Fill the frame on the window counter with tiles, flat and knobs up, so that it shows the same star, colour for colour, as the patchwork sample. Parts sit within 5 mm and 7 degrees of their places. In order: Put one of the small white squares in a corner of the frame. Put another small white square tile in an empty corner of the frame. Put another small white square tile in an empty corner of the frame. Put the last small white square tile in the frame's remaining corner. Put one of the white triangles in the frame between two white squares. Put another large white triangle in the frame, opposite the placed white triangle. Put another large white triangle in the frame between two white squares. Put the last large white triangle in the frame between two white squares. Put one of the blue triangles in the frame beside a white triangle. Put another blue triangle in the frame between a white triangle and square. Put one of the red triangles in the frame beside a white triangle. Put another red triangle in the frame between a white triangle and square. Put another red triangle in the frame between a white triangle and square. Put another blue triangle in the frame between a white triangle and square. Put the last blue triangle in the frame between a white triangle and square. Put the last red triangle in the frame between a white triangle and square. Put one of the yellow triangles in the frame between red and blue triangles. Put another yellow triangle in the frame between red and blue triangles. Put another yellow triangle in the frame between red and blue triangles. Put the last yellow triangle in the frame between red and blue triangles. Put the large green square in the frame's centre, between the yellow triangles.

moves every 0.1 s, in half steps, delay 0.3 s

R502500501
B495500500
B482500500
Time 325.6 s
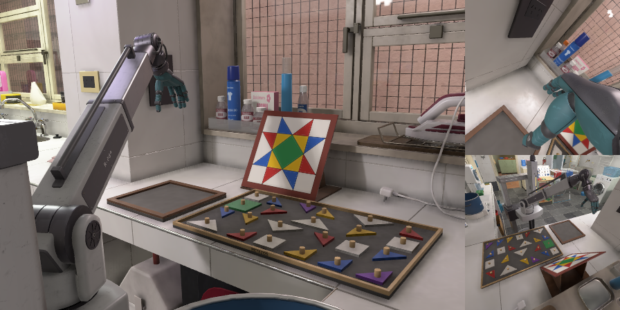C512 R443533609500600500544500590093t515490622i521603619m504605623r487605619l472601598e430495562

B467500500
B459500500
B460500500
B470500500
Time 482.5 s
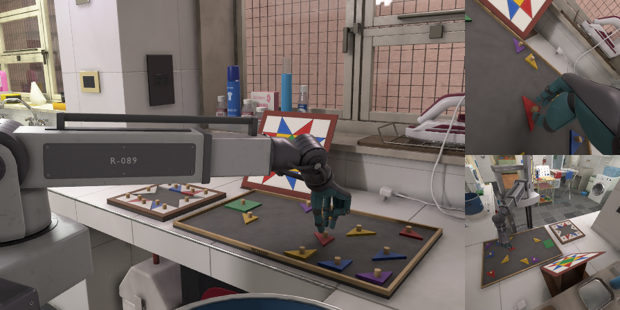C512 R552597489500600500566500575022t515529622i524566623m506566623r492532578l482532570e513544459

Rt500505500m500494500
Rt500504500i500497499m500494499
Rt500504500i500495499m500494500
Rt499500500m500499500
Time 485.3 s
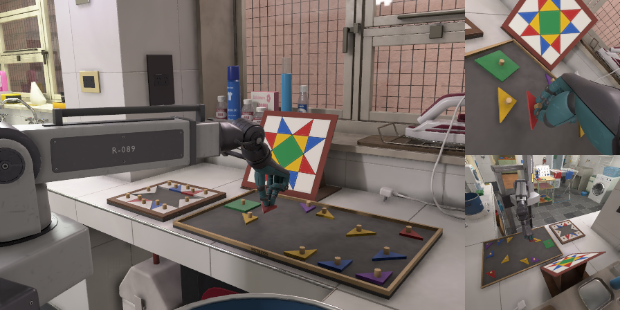C512 R516589524501600499562500578004t515538622i524561622m507553622r492530571l482531564e482538485

R425500571502496501500
R425500571
R425500571500496500500t501505498i499496499m500500501
R425500571
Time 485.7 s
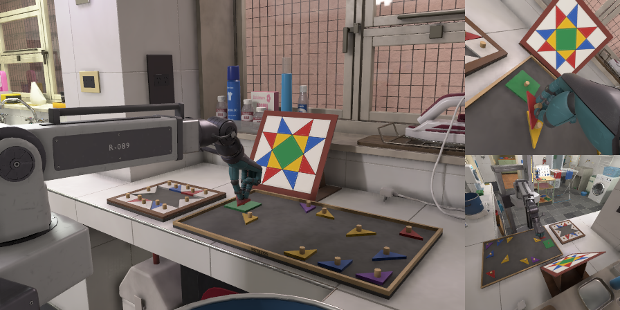C512 R499590539500600500560500580004t515538622i524561622m507553622r492530571l482531564e468538497

R425500571501496503500
R425500571
R425500571502498501500
R425500573500496500500
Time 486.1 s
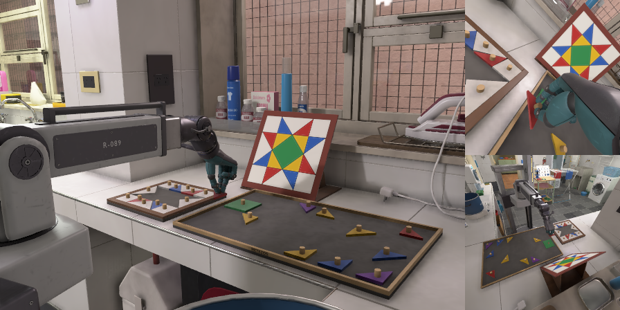C512 R482590555500600500558500581003t516539622i524561622m507553623r492530571l482531564e455538510

R427500572
R427500572501496503500
R425500571
R426500569502496501500
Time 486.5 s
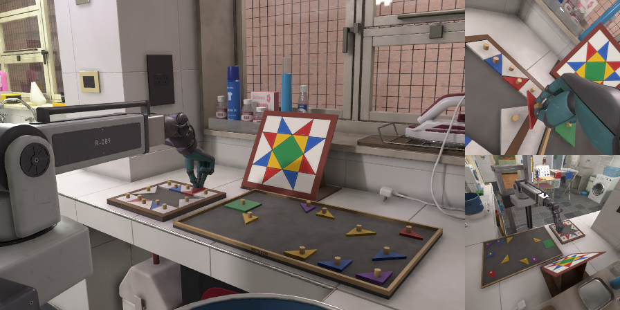C512 R465589571501600499557500582003t516539622i524561622m507553623r492530571l482531564e442538524

R426500569
R432504564502496501500
R440510559
R452514548499498502500
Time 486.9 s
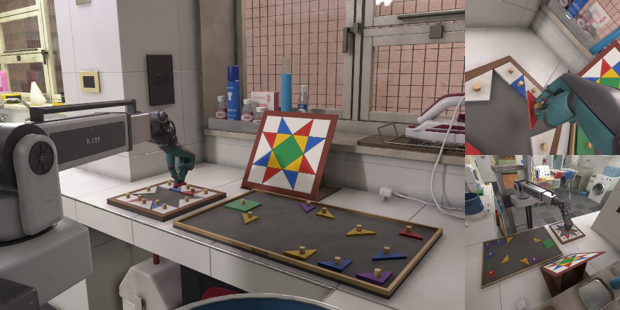C512 R448590587500600500554500584003t516539622i524561622m507553623r492530571l482531564e429538538

R463514537
R476512524
R485508514502498501500
R494504506t500504499i499497500m500499499
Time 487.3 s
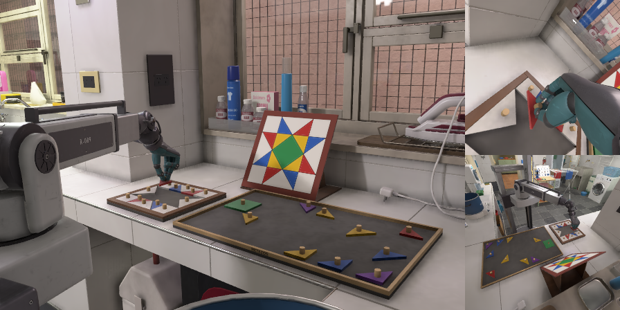C512 R436592598500600499553500585003t516539622i524561622m507553623r492530571l482531564e420540549

hold
hold
Ri500495499
hold
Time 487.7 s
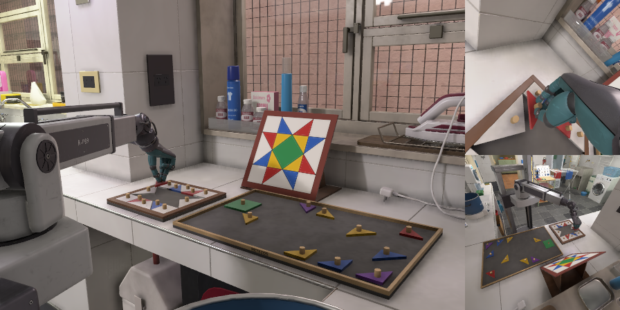C512 R434593600500600500552500585004t516539622i524562623m507553623r492530571l482531564e418541550

hold
R504500499
hold
R504500499
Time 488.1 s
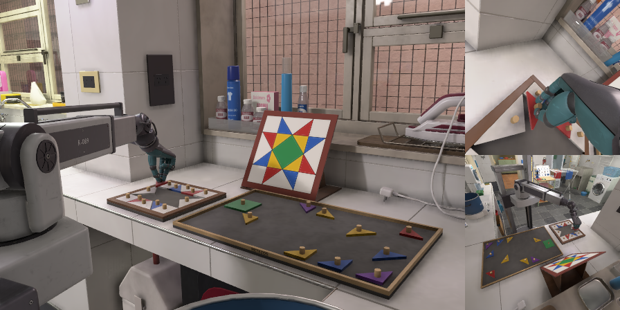C512 R434593600500600500552500585003t516538622i524560622m507553623r492530571l482531564e418541550

hold
hold
hold
R503508499500504500500i499497499m500501500
R503518499500508500500
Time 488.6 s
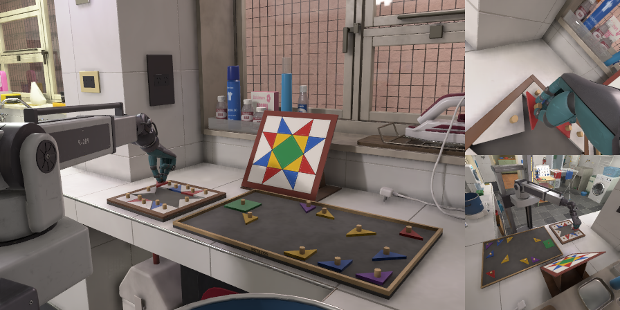C512 R434593600500600500552500585003t516538622i524560622m507553623r492530571l482531564e419541550

R502518501
R502514501
R502514501
R502514501
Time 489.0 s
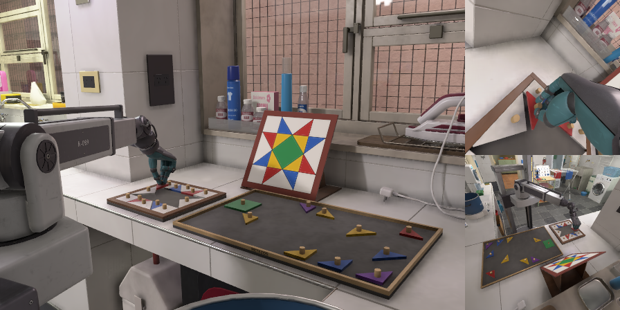C512 R434596600500600500555500583004t516539622i524561622m506553623r492530571l482531564e418544550

R501510503
R501506504
R501502504
R501502503t500503499i499497500
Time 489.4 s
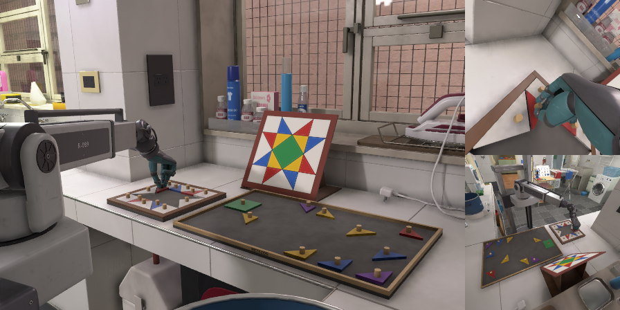C512 R434599600500600500555500583004t516539622i524561622m506553623r492530571l482531564e418546551

Rt500501500i500499500r500500499
R502500501t500499500i500501500r500500501
Rm500501500r499500500
Rt500499500i500501500m500502500r500500499
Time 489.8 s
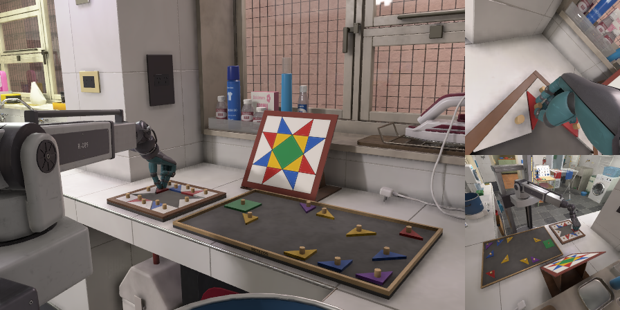C512 R434600601500600500555500583004t515538622i524561623m506553623r492530571l482531564e418547551

Rt500499500i500502500r500500499
Rt500497500i500503500m500504500
Rt500493500i500507500m500508500r500500502l500500502
Ri500506500m500509501r500501503
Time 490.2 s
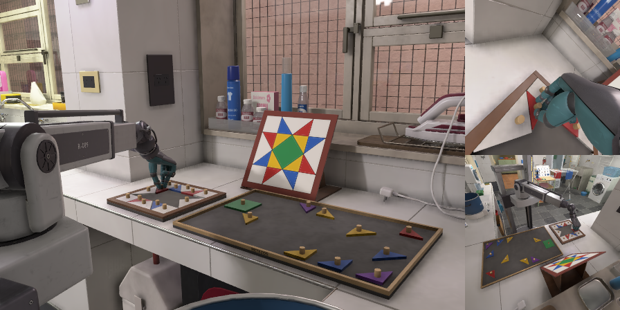C512 R434600601500600500555500583007t515537622i524563623m506555623r492530571l482531564e418547551

Ri500503499m500506500r499501503l500502504
Rm500503500r499501503l500502504
Ri499499500r499501503l500501502
Ri499498500l500501502
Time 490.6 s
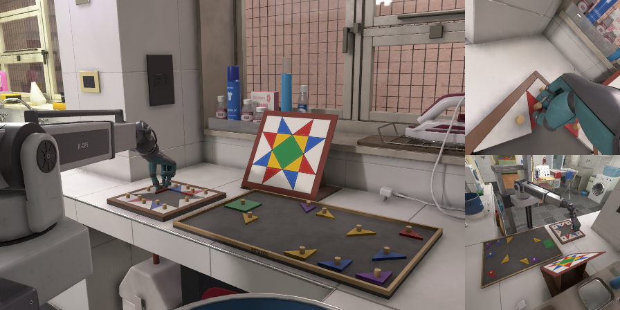C512 R434600601500600500555500583021t515531622i524569623m506564623r492531574l482531566e418547551

Rr500500501
Ri500497500r500500501
hold
hold
R502486501t500499500i500501500m500501500l500500501
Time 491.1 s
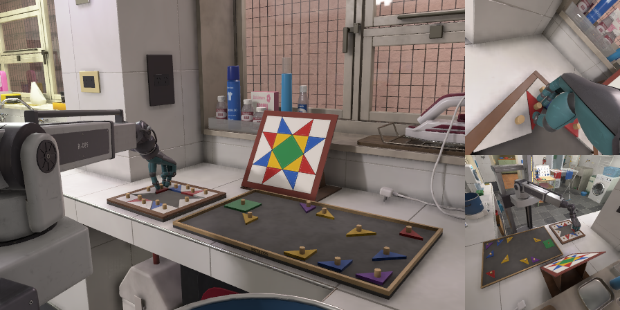C512 R434600601500600500555500583021t515530622i523567623m507565623r491531578l482533569e418547551

R503472499i500501500
R506466495
R511468493
R524476482l501500501
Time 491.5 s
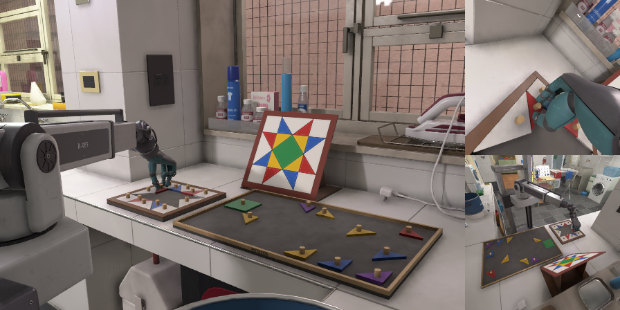C512 R434598601500600500555500583021t515530622i524566623m507566623r491532578l482533570e418544551

R539486470
R556494457500502500500
R568498444
R575500435500502500500
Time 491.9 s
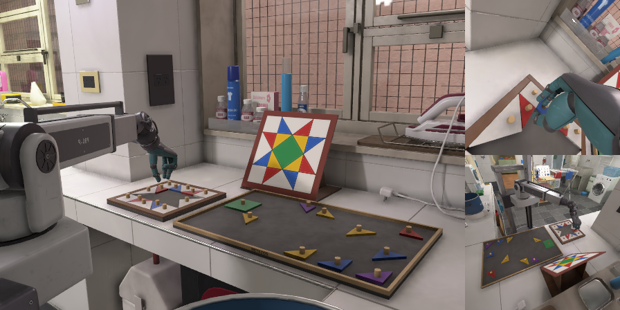C512 R437592598500600500555500583022t515529622i524566623m507566623r491532578l482533570e422540547

R580500431
R581500429497504501500
R579500428
R578500426500502500500
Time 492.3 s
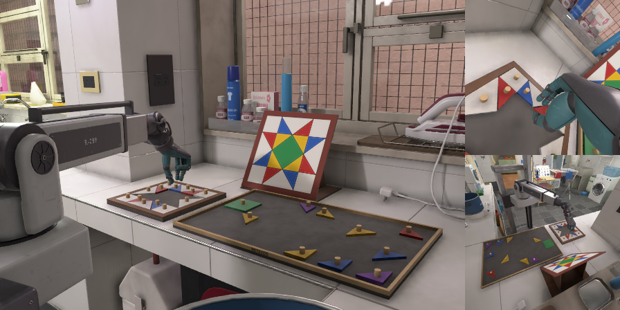C512 R452591585500600501556499583022t515529622i524566623m507566623r491532579l482532570e434539534

R576502425501502498500
R574502425
R574500425498504499500
R575500423
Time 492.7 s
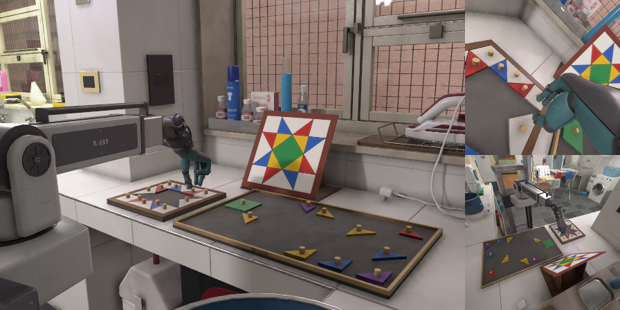C512 R469591568500600501558500582022t515529622i524566623m507566623r491532579l482532570e448539519

R573500422
R571500422498502499500
R569502421
R567502418498504499500
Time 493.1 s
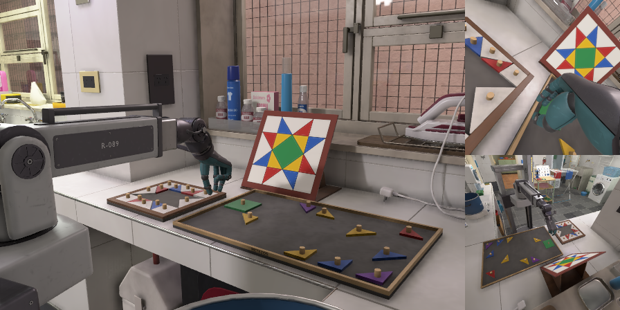C512 R486591551500600501559500581022t515529622i524566623m507566623r491532579l482532570e460539504

R567500418
R566500418500502500500
R566500418500502500500
R564502417498504499500
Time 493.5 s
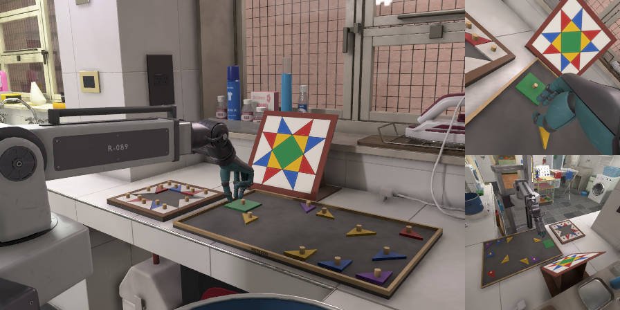C512 R501591533500600500561500579022t515529622i524566623m507566623r491532579l482532570e471539489

R564502417
R562500415498502499500
R560500414
R559500414498502499500
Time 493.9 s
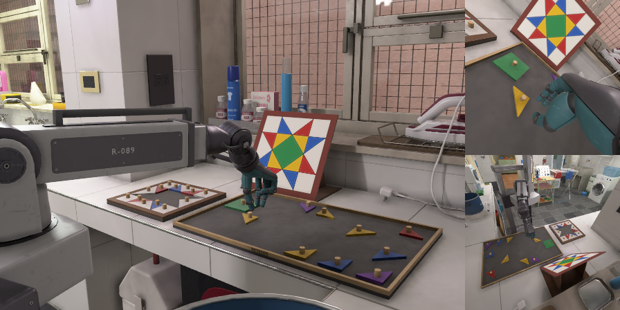C512 R515591514500600501562500578022t515529622i524566623m507566623r491532579l482532570e482539474

R559500414498504499500
R557500413
R555500410498502499500
R555500410498502499500
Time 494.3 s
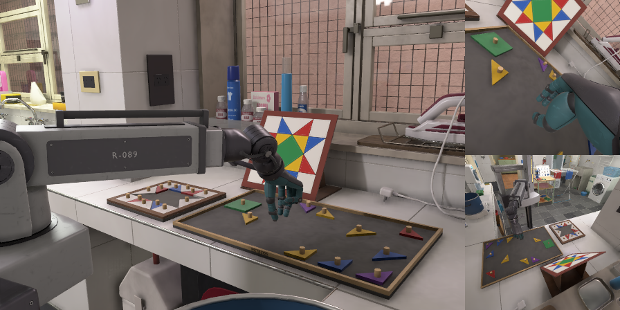C512 R528591494500600500563500578022t515529622i524566623m507566623r491532579l482532570e493539459

R553502412498504499500
R549506419
R542512427
R534516439498502499500
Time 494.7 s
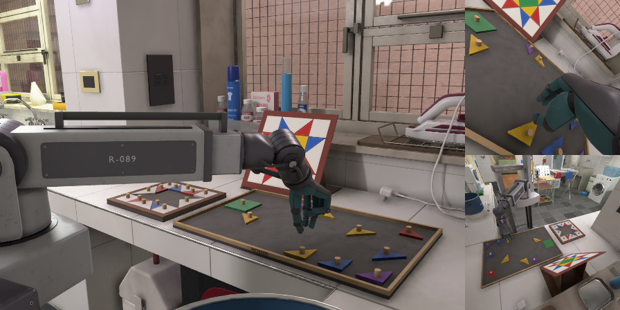C512 R541591474500600500564500576022t515529622i524566623m507566623r491532579l482532570e503539443

R528518452
R518514468
R512510483
R506506494
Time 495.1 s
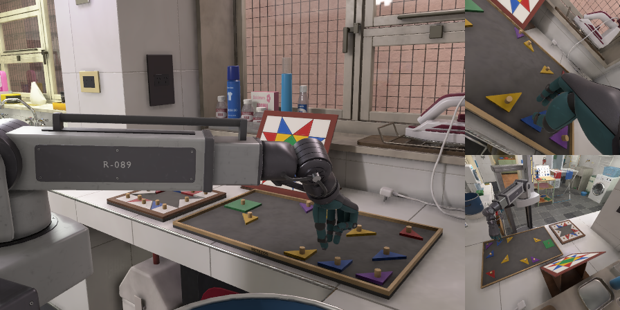C512 R549594458500600500566500575022t515529622i524566623m507566623r491532579l482532570e510542431

hold
hold
hold
hold
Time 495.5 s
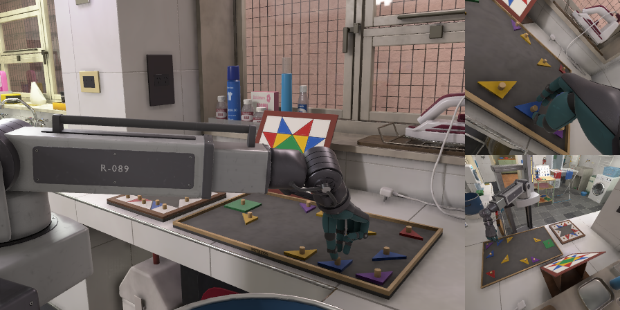C512 R551596454500600500566500575022t515529622i524566623m507566623r491532579l482532570e512543429

R499500504
R498500506
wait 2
R499500502
hold
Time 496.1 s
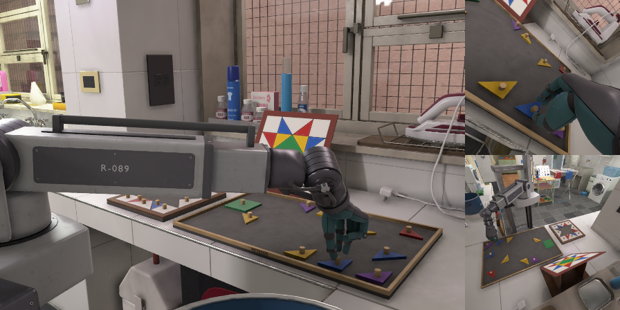C512 R551596454500600500566500575022t515529622i524566623m507566623r491532579l482532570e511543430

R499502502
R501510503
R501520504t500503500i500499500m500498500
R501520504t500506500i500496500m500495500
R499514502t500506500i500495500m500495500
R499508502t500505499i500495499m500495500
Rt500505499i500495499m500495500
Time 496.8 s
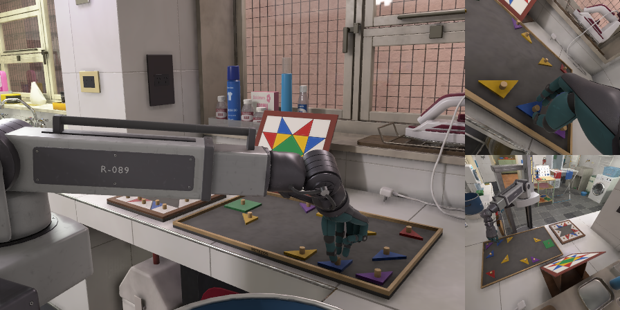C512 R551599455500600500566500575019t515531622i524566623m507565623r491532579l482532570e511546430

Rt500504500m500495500
Rt500499500i500499500
Rt500502499i500503501m500498499
Rt500505498i500502501r500499496l501499498
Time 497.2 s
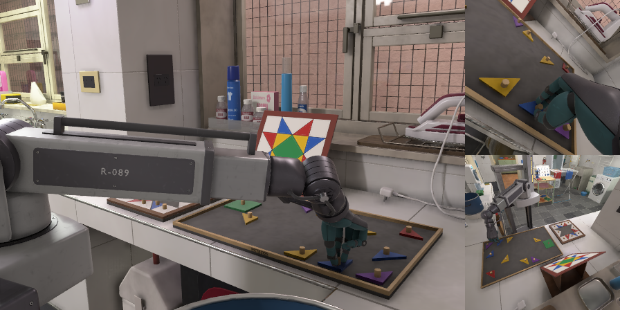C512 R551600455500600500566500575007t515537622i524560622m507559623r491532579l482532570e511547430

Rt500507498i499500500m500497499l501499496
Rr500499496
Rt500504499i500498499r500499496l501500497
Rr500499496l501500498
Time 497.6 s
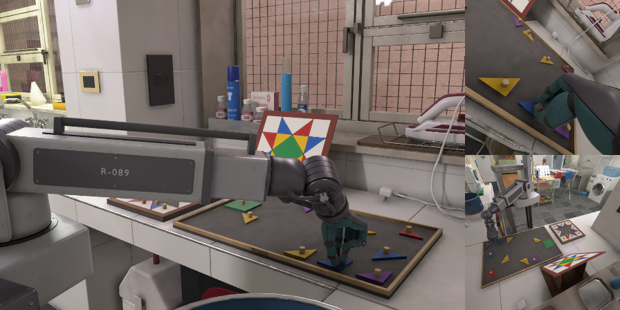C512 R551600455500600500566500575006t515538622i524562623m507557623r491531577l482532569e511547430

R501498503r500499496
R499484502l501500499
R499468502
R498458506
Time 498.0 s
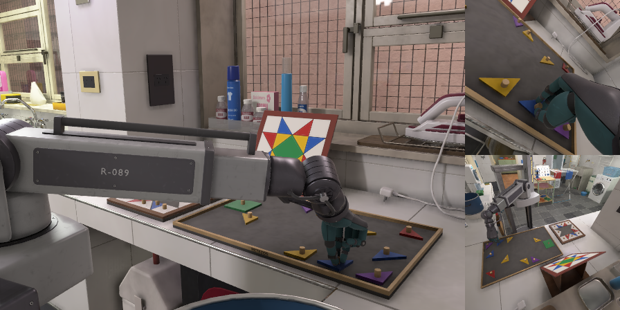C512 R551600455500600500566500575005t515538622i524562622m507556623r491530573l483531565e511547430

R496460513
R490472531
R483484547
R473492565
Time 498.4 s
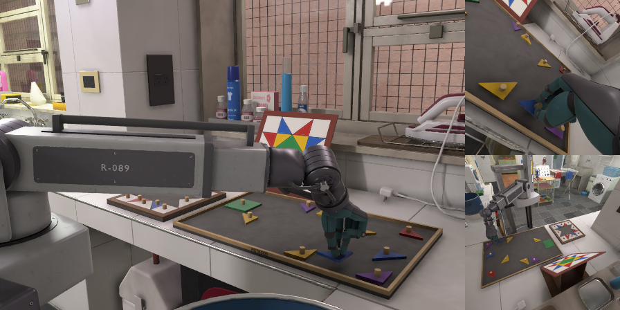C512 R551593455500600500566500575005t515539622i524562622m507556623r491530572l483531563e510540431

R467496580502498501500
R459500590
R453500596500498500500
R451500598500498500500
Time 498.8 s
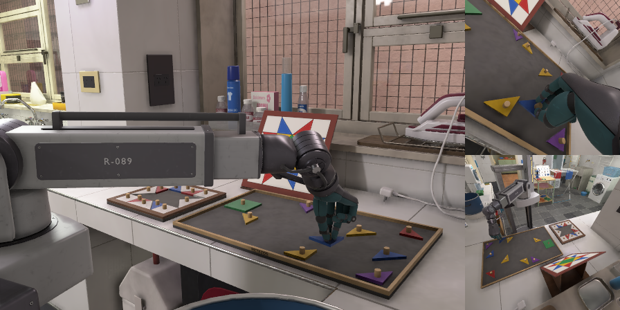C512 R546590467500600500566500575005t515539622i524562622m507556623r491530572l483531563e506538442

R450500593
R446500592502498501500
R442500591
R441500588502498501500
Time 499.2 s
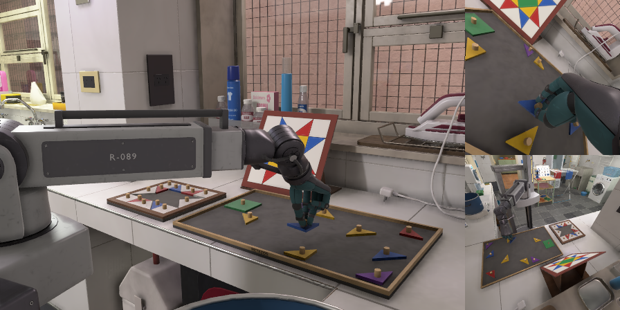C512 R535590488500600499565500576005t515539622i524562622m507556623r491530572l483531563e496538458

R439500588
R437502587500498500500
R434502584500496500500
R433500582
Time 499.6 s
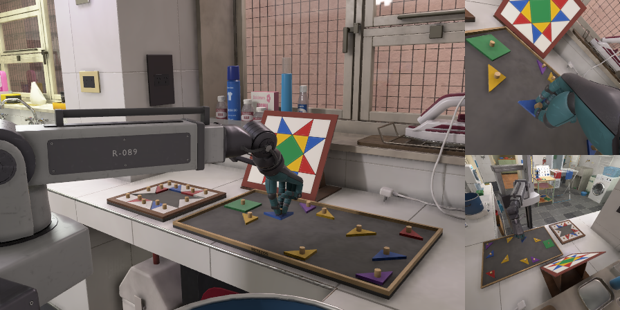C512 R522589507500600500564500577005t515539622i524562622m507556623r491530572l483531563e485538474

R431500581
R427500578502498501500
R426500575
R424500575501498503500
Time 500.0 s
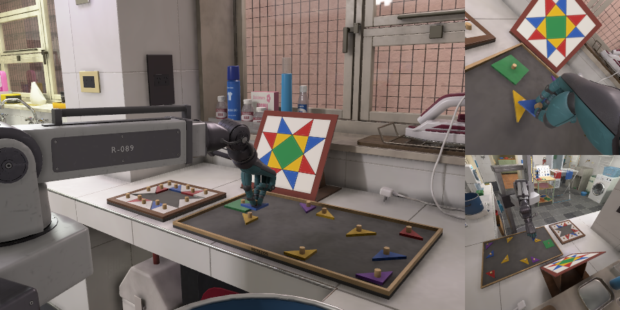C512 R507590526500600499563500578005t515539622i524562622m507556623r491530572l483531563e473538488

R423500572
R420500569502498501500
R418500567502496501500
R417500564
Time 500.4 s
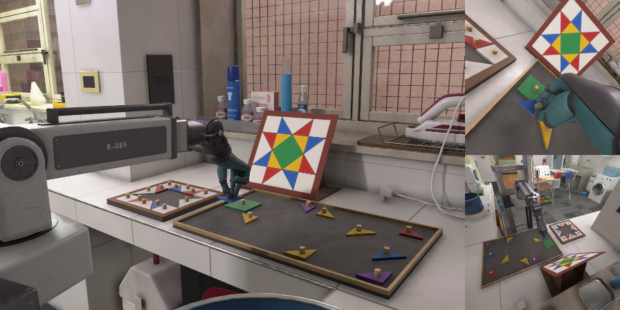C512 R490590543500600500562500579005t515539622i524562622m507556623r491530572l483531563e459538501

R415500564
R414500561500498500500
R413500557
R411500556501498503500
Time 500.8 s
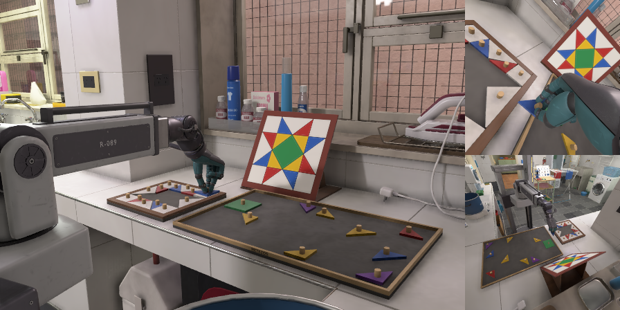C512 R472590557500600500560500580005t515539622i524562622m507556623r491530572l483531563e444538513

R410500553501498503500
R409500549
R408502547500496500500
R413506542
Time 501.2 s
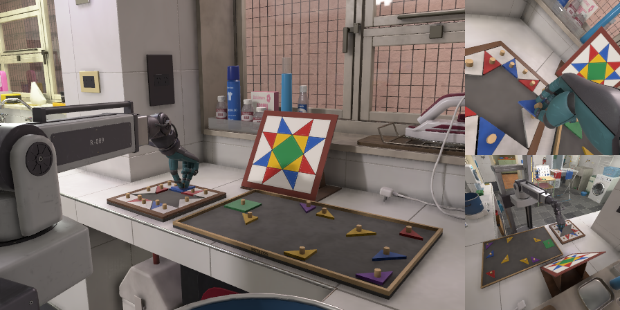C512 R451590570500600500560500580005t515539622i524562622m507556623r491530572l483531563e428538524

R422508536
R437512526501498503500
R452516519
R467514513
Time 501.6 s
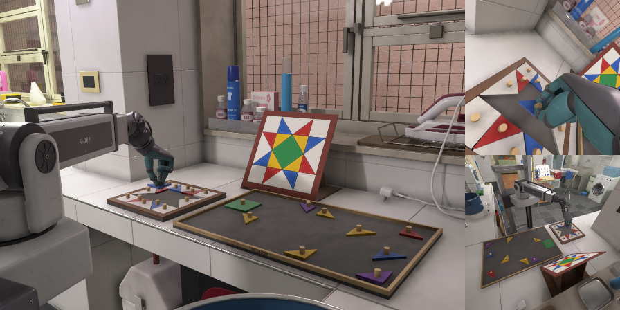C512 R431590580501600500558500581005t515539622i524562622m507556623r491530572l483531563e412539532

R481508509
R492504504
hold
hold
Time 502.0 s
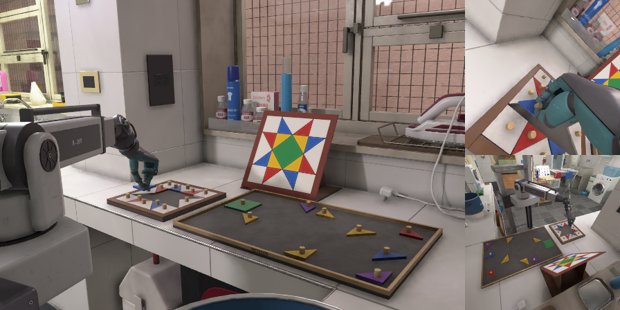C512 R421593584500600500558500582005t515539622i524562622m507556623r491530572l483531563e406541535

hold
hold
R504500499
R507500498
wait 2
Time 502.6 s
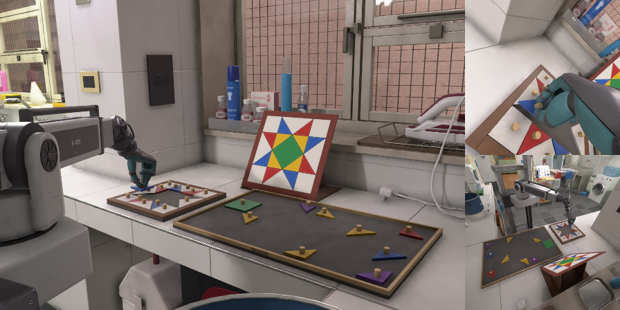C512 R420594584500600500557500582005t515539622i524562622m507556623r491530572l483531563e406541535

hold
R503508499
R503516499500502500500
R503518499
R502516501
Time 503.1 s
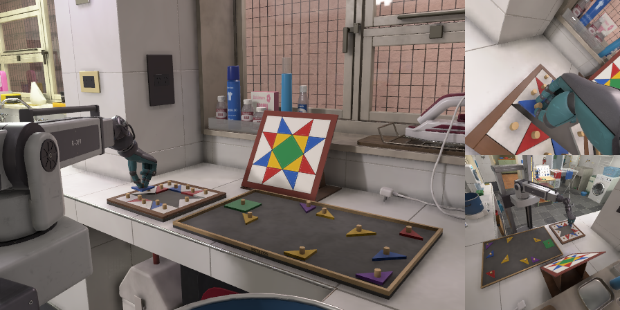C512 R421594584500600500557500582005t515539622i524562622m507556623r491530572l483531563e406542534

R502514501
R502512501t501503499m499498499r500500498
R500510500
R498506499
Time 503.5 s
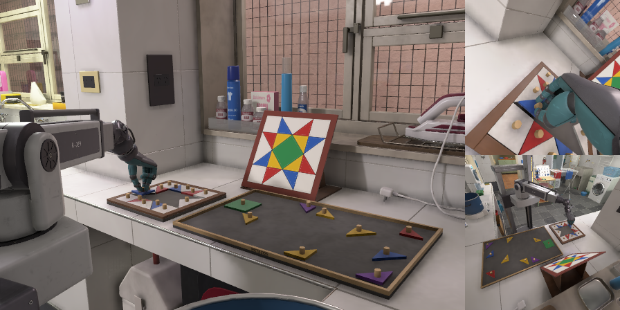C512 R421598584500600500558500581005t515539622i524562622m507556623r491530572l483531563e406545535

R497502501
R497502501t500502499i499498500
Rt500501500i500499500m501500500r500500499
Rt500499500i500500499m500501500r500500501l500500501
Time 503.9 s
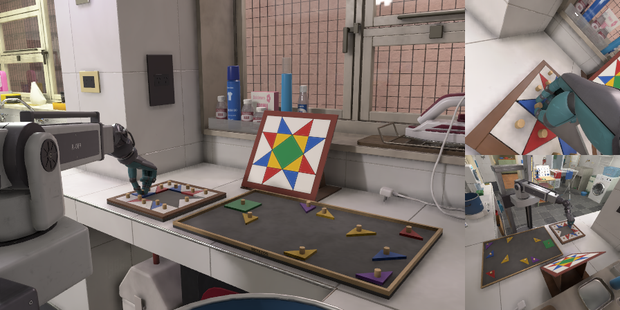C512 R420599584500600500558500581004t516539622i524562622m506555622r492530571l483531563e405546535

Ri500501500r499500500l500500501
Rt500499500m500502500r500500499l501500500
Rt500499500i500501500m500502500r500500499l500500499
Rt500497500i500503500m500504500
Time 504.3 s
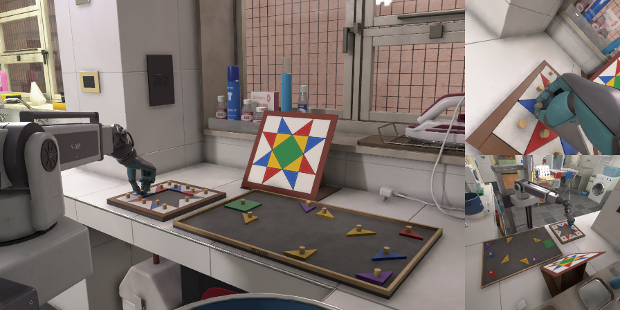C512 R420600584500600500558500581006t515538622i524563622m506555622r492530572l483531563e405546535

Rt500496500i500504500m500504500
Rt500494500i500504500m500507500r500501503l500500504
hold
Rr500501503l500500505
